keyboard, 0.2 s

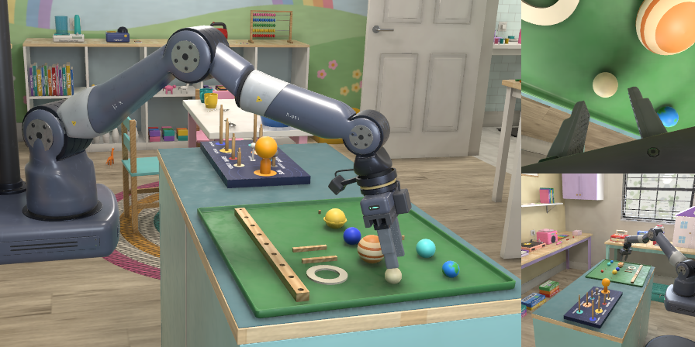R 249 465 1078, 28 95 -11, 37 0 93, 45. Base. Camera 523, 1 29 96, 100 -3 0

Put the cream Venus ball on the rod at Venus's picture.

> f17
